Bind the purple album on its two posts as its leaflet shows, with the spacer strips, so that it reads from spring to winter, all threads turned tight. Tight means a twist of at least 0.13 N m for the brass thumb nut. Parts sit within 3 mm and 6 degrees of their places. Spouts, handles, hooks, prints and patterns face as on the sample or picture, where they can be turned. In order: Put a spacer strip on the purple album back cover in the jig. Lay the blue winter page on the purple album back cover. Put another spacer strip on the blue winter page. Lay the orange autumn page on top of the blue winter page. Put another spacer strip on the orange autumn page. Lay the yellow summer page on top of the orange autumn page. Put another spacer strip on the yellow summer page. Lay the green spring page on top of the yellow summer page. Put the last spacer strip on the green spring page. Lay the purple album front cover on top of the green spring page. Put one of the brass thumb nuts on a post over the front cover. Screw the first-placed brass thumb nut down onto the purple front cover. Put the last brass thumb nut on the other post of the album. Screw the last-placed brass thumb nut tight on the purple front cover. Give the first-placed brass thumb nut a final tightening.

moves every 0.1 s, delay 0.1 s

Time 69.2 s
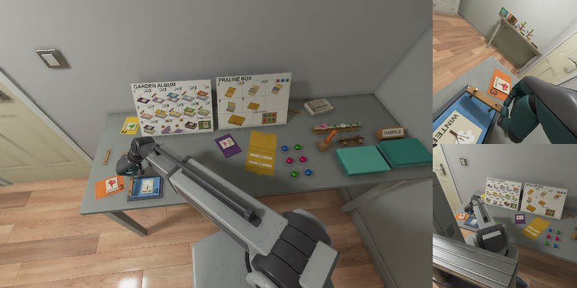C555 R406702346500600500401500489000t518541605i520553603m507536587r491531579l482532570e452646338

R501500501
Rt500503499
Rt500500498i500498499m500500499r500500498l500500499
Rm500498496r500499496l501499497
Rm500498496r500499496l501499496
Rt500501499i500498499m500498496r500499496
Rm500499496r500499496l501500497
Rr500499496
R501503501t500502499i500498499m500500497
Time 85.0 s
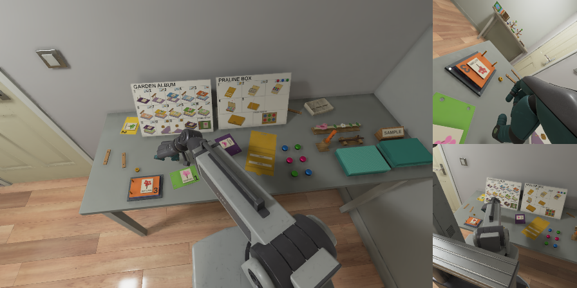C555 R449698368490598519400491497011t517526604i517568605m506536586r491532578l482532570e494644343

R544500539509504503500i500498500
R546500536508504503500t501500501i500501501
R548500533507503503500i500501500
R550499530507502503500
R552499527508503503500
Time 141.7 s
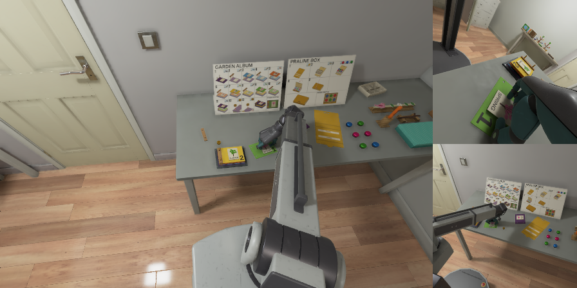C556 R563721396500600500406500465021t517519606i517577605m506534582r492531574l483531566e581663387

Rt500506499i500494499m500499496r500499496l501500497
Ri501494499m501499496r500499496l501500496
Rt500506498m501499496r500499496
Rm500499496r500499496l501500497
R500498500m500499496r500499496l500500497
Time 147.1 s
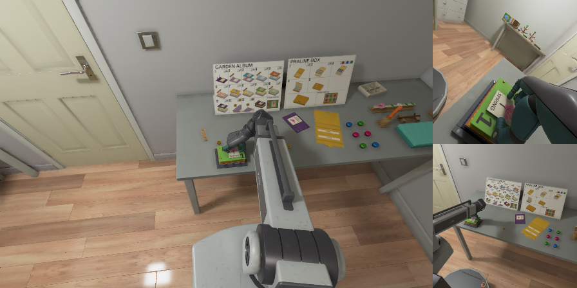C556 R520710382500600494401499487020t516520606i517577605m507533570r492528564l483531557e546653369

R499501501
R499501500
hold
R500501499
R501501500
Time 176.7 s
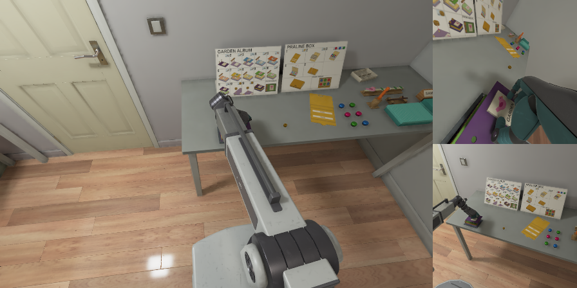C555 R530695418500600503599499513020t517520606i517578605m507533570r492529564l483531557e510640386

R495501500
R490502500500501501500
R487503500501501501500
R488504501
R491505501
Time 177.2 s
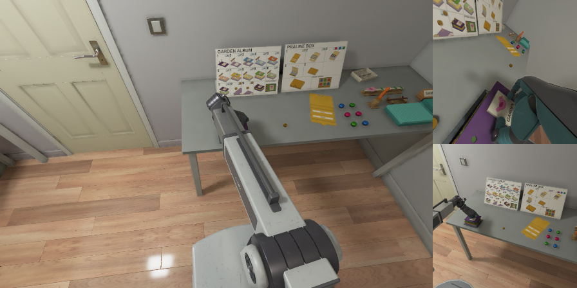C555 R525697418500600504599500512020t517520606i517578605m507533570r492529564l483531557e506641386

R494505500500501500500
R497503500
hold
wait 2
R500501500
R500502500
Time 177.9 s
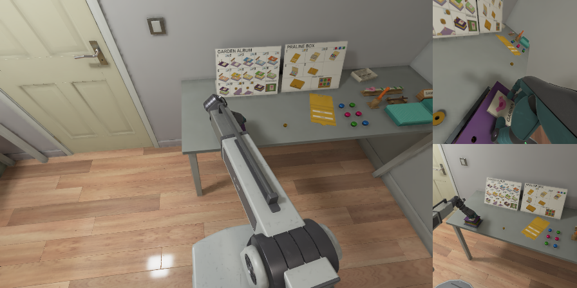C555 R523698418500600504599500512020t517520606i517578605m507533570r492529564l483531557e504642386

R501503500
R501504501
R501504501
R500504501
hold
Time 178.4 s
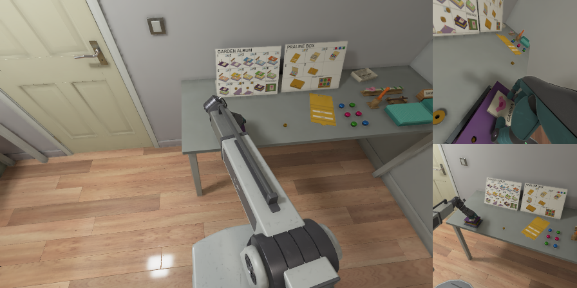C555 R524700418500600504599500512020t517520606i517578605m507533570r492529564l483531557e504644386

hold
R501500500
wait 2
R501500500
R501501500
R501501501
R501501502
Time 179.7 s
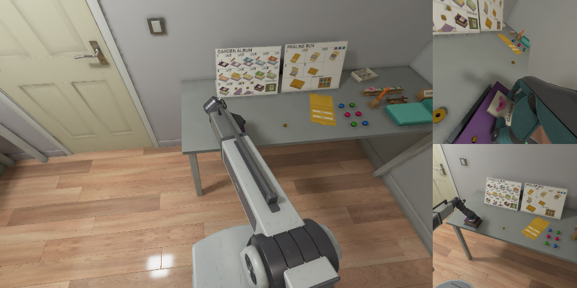C555 R523701418500600504599500512020t517520606i517578605m507533570r492529564l483531557e504645386

R502501500
R502501501
hold
R500500502
hold
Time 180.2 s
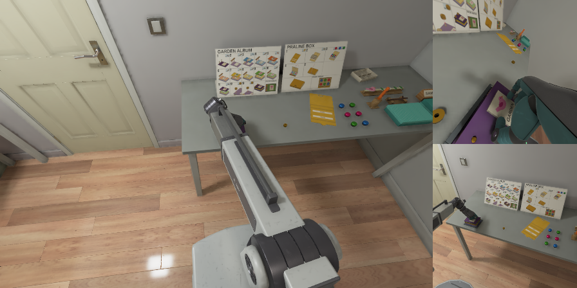C555 R524702418500600504599500512020t517520606i517578605m507533570r492529564l483531557e504645386

hold
R501500500
hold
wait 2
Rt500504499i501495499r500500499
Rt499500500i500501500r500500501
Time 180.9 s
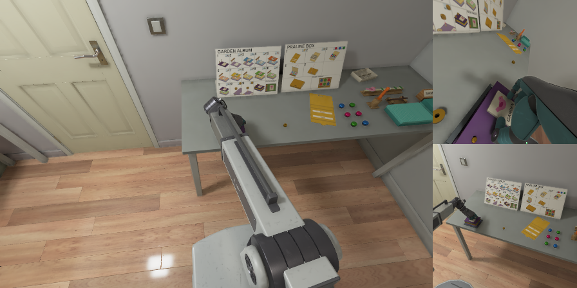C555 R524702418500600504599500512020t517520606i517578605m507533570r492529564l483531557e504645386

Rt500499500r499500500
Rr500500499
Rt500498501i499502501m500500502r500500501l500500501
Rt499495502i499503503m500501508r500501505l500499505
Rt499496501i499502501m500502509l500500509
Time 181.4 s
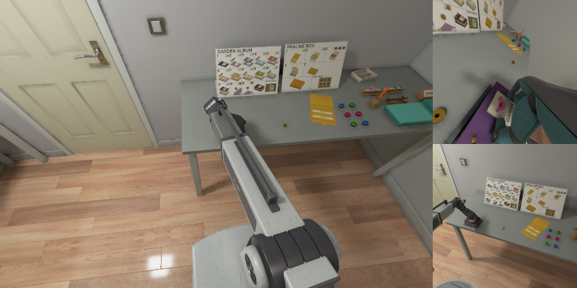C555 R524702418500600504599500512025t516517607i516581607m507533575r492529568l483531560e504645386

Rm500502509r499500504l500500505
R500499500m499503508r499502507l500501508
Rm499502507r499502506l500501506
R501499500l500501506
R501498501r500501502
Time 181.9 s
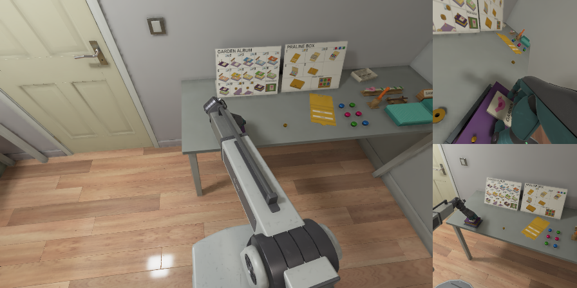C555 R524701418500600504599500512028t515515607i516581607m506536586r491531577l482531569e504645386

R501496501m500500501r500500501l500501502
R500492501
R501489500
R501487500
R501489500
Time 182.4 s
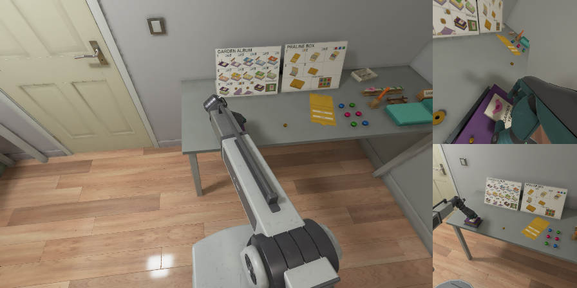C555 R524697418500600504599500512028t515515607i516581607m506536586r491531578l482532570e504641386

hold
R500498501
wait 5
Rt500499501i500501502m500501501
Rt501496506i501506508m500506512
Rt503488511i503515512m499522528
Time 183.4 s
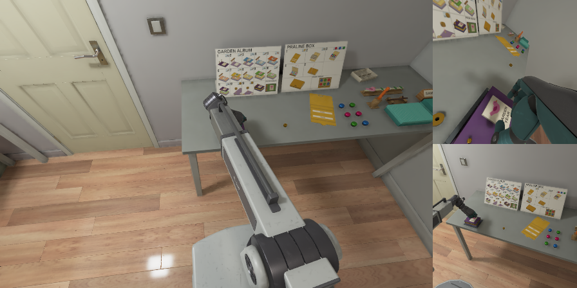C555 R523695418500600504599500512029t515515608i516582608m506537587r491531578l482532570e504640386

Rt500481512i504519509m499551534
Rt497480508i507515504m501559523
Rt500488503
Rt501493501m501523500
Rt501497500
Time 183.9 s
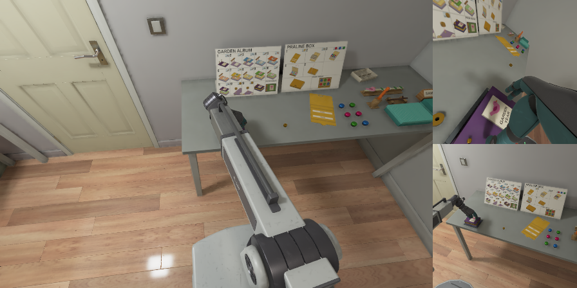C555 R523695418500600504599500512093t516492622i523603619m506600624r491531578l482532570e504640386

Rt498499500
R508498500504497499500t498505500i500497501m500496500
R520494499510492498500t499509500i500494502m500492500
R534490497516487497500t500511500i500491502m500489499
R545487496522483495500t500511500i500490503m500489500
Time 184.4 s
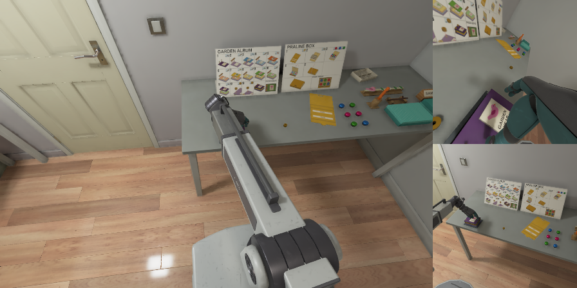C555 R531693418501599516598495521084t515498622i524597621m506597623r491531578l482532570e511640377

R551487496524480491500t500511500i500491502m500490500
R553490497523479488500t500511500i500493501m500490500
R551498500517477486500t500509500i500492501m500489500
R548509504507475483500t500507500i500491500m500489500
R546514509497474483500t500505500i500489500m500489500
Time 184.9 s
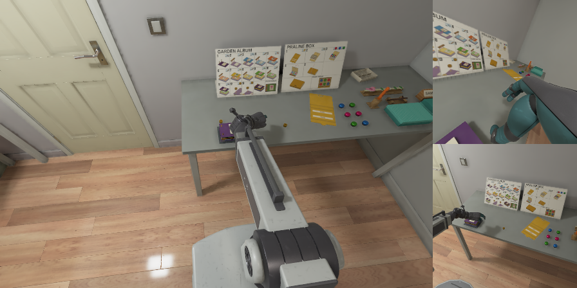C555 R554689418505588547582469548056t515512622i524585623m506582623r491531578l482532570e535648355

R545514514489474486500t500505500i500491500m500495500
R543510515486476489500t500505500i500491500m500495500
R539505514487479492500t500506500i500495500
R535503513488481494500t500497500
R534503513488481496500t500502499i500495499m500495499r500499498l501500499
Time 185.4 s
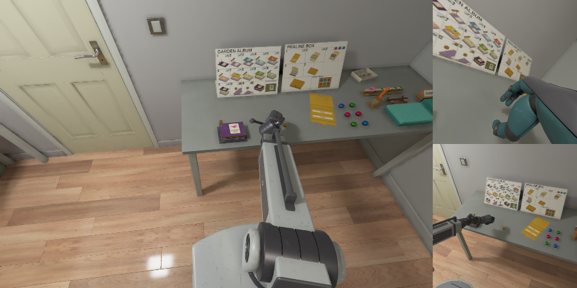C555 R575695424506595532547469583037t515520622i523572623m506572623r491531578l482532570e560648362

R534504514488480497500t500501500i500499500m500499500r500500499l501500501
R534504514488479498500t500505500r500500501
R536504515487477498500t500504500i500499500m500499500r499500500l500500501
R539504516486474499500t500502500i500501500m500501500r500500499
R535504514488477500500t500501500r500500499
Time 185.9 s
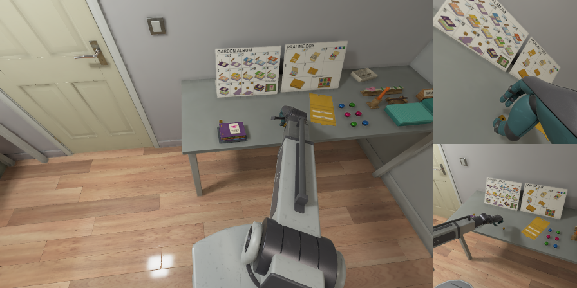C555 R592697431502599512511488599032t515523622i523570623m506570623r491531578l482532571e587644377

R527503511491482501500i500501500
R515502506494489501500
R507501503
hold
hold
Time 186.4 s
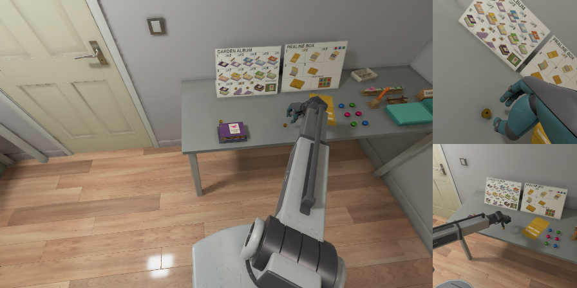C555 R602698434500600500489500599033t515523622i524571623m506571623r491531578l481532570e600643385

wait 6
R499500500
hold
hold
hold
R495510499
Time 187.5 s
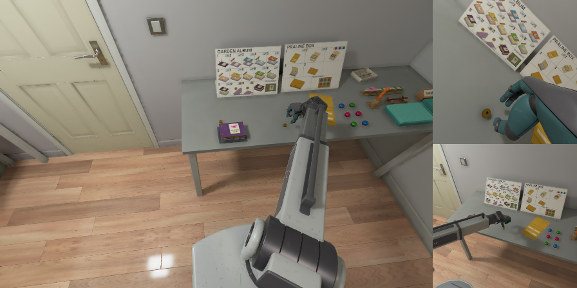C555 R602698434500600500489500599033t515523622i524571623m506571623r491531578l481532570e599643385

R491519498
R490524497499500499500
R492524497
R495519499
R498513500
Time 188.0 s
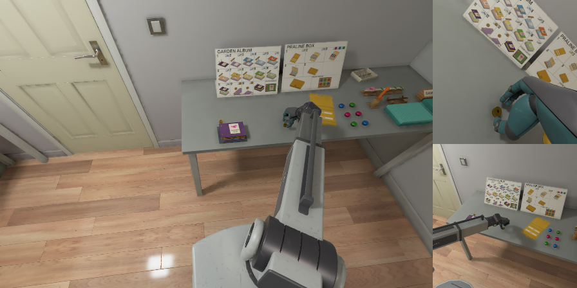C555 R598708432500600499489501599033t515523622i524571623m506571623r491531578l481532570e596651384

hold
R500503500
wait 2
R500501501t499500500
R500499501t500501500i500499500m500498500
Rt500504500i500496500m500495500
R501499500i500496500
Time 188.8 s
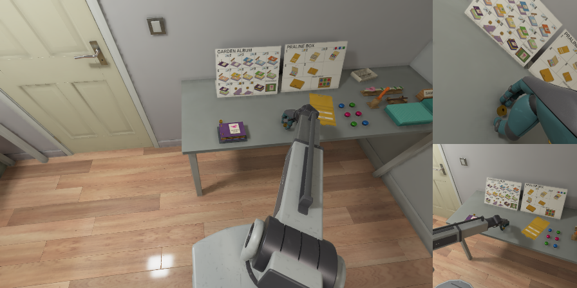C555 R598710433501600499489501599031t515524622i523570623m506570623r491531578l481532570e595652384

Rt500504500i500495500m500495500
Rt500504500i500495500m500495500
Ri500495500m500495500
Rt500504500i500495499m500495500
Rt500504500i500495499m500495500
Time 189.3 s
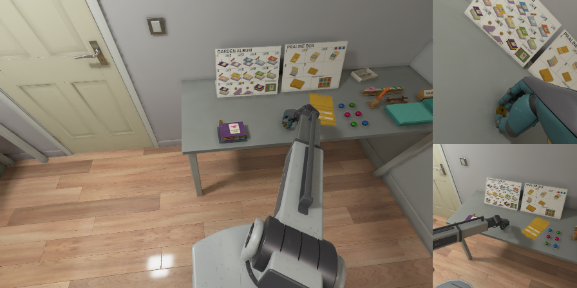C555 R598709432500600499489501599017t516530622i524562623m506562623r491531578l481532570e596652384

Rt499499500m501500500
Rt500501500i500503501m500499500
Rt500508497i500501500m500496498r500500499l501500499
Rt501515495i499497499m499492497r500499496l502500497
Rt501512496l502499496
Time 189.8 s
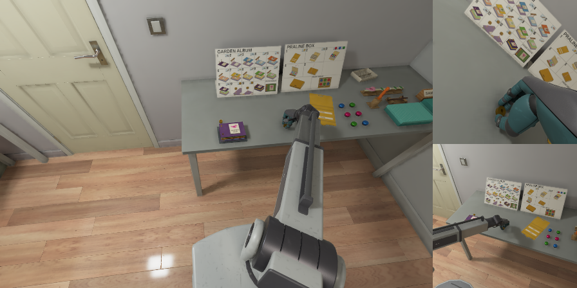C555 R598709432500600499489501599014t516532622i524561623m506561623r491531578l482532570e596652384

Rt501508497i499497499m500493497r500499496l502499496
Rt501509497i499496499m500493497r500499496l502499496
Rr500499496l501500496
R499501501r500499496l501499496
Rt500510497r500499496l501500496
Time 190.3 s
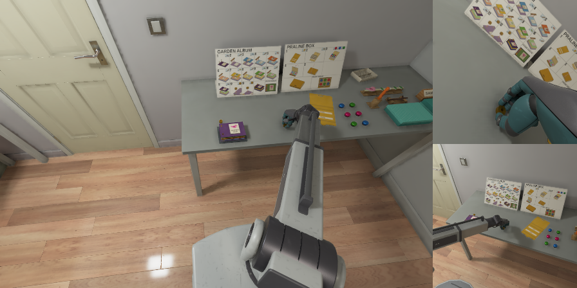C555 R598709432500600499489501599013t516533621i523561622m506560623r492530572l483530563e596652384

Rr500499496
Rr500499496l500500498
R500500500r500499496l500500498
R500498500
R500495500r500500496l500501499
R500492501
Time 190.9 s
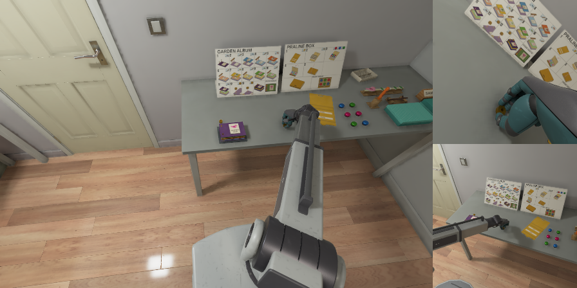C555 R598709432500600500489501599013t516533621i523561622m506560623r492528566l483530557e595651384

R500490501
R500488501
R500487500
R500491500
hold
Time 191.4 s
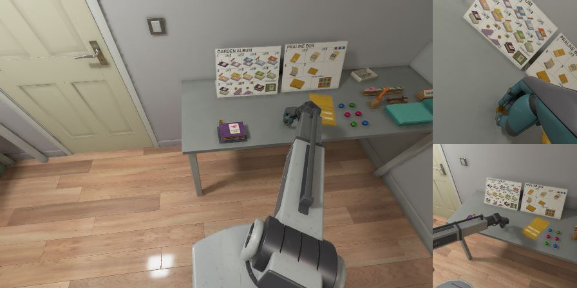C555 R598703432500600500489501599013t516533621i523561622m506560623r492528565l483531557e595646383

hold
hold
R490496499505493499500t499509497r500501498
R480491498511485498500
R470486496515479496500t499510497
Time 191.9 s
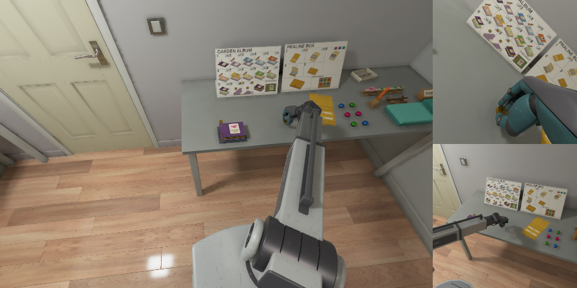C555 R594701432502600507479494598013t515533621i523561622m506560623r492529564l483531557e594646380

R465484495518476493500t500512496i500495499m500492497
R462483494519474491500t501513496i499494499
R462484494519474490500t501514495m500491496
R461485495517473488500
R459485495516473487500
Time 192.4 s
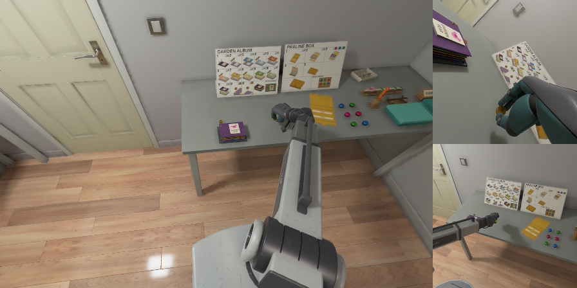C555 R576692430507591540437473573012t515533621i523560622m506560623r492529564l483531557e584646370

R457486495513472486500
R455488496510471485500
R454491497506471484500
R452493497503470485500
R452495497498470485500
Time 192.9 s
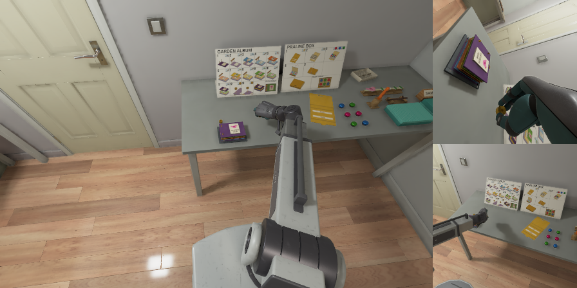C555 R552686428505582558405487527012t515533621i523560622m506560623r492529564l483531557e572641372

R453498498494470485500
R454501498490471486500
R455503499487471487500
R458505500484472488500
R460507501481473489500
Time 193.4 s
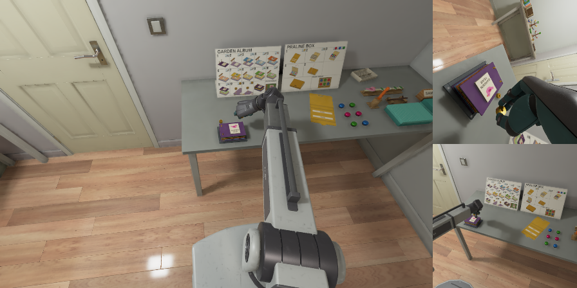C555 R529687426499590544404511476012t515533621i523560622m506560623r492529564l483531557e554633390

R462509501480474491500
R462509501479474492500
R464509501479474494500
R466509502480476496500
R473508501484480498500
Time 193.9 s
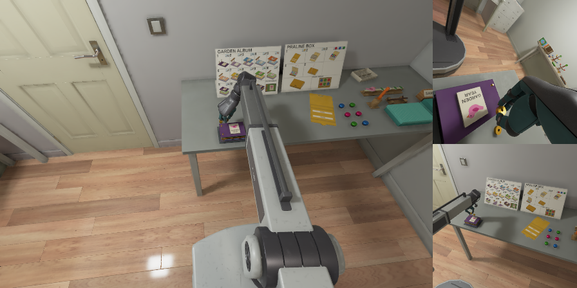C555 R510692425498599511426506432012t515533621i523560622m506560623r492529564l483531557e531636417

R480506501488486499500
R490503501493492500500
hold
hold
hold
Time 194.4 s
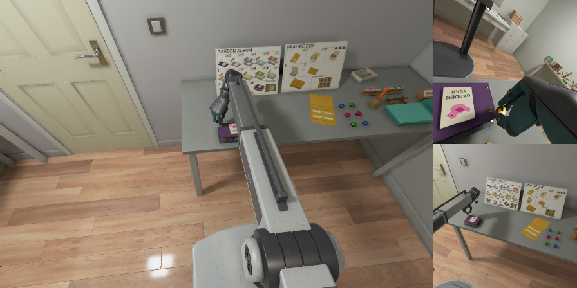C555 R505693424498600499437498423012t515533621i523560622m506560623r492529564l483531557e524639425

hold
hold
Rt502514496m499490496
hold
hold
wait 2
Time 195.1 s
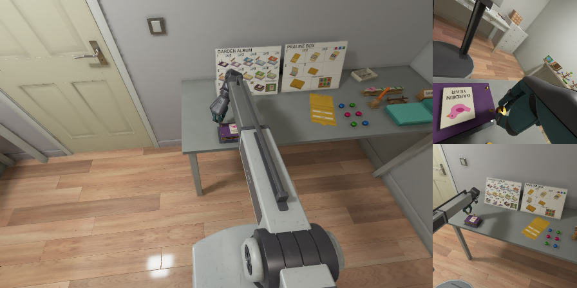C555 R505693425498600499437498423012t516533622i523560622m505559623r492529564l483531557e524639425

hold
R501499500
Rt501514494m500492496
R501500500
hold
R501501500
R504503497501500498500
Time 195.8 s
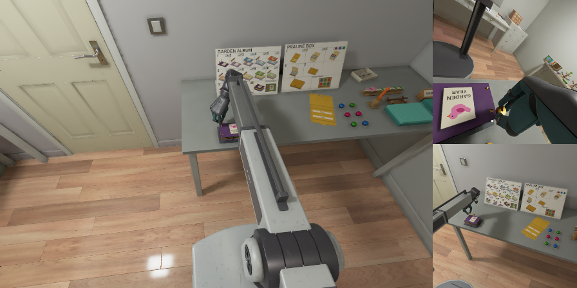C555 R505693424498600499436498423012t516533621i523560622m505559623r492529564l483531557e524639425

R507506494501500497500
R506508494501500498500
R503508497
R501506499
R500504500
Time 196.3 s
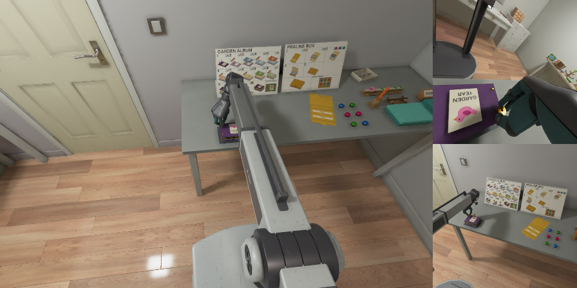C555 R507697422501600500436501423012t516533621i523560622m505559623r492529564l483531557e525641422

hold
R500501500t500514495
hold
hold
R501501500500514500500
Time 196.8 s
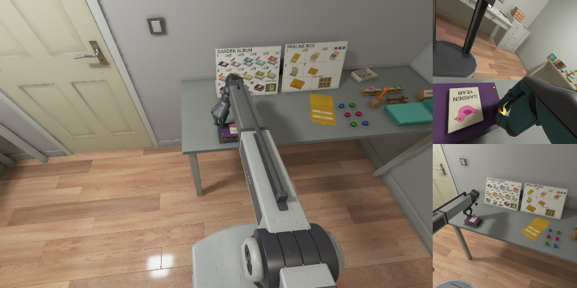C555 R507698422501600500436501423012t516533621i523560622m505559623r492529564l483531557e525642422

R502502500500530501500t500513496m500493497
R502501500500545501500
R501501500500555501500
R501502500500560501500t501511496i500496499
R501501500501560501500i500497499
